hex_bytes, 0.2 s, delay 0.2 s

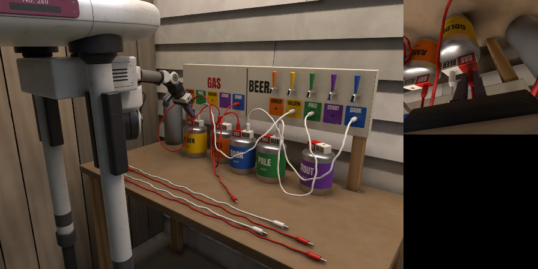R -60 316 1548, 41 82 39, -69 0 72, 14. Base. Camera 539, 0 27 96, 100 1 0

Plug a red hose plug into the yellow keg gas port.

8077FF808800800800FF3800800800
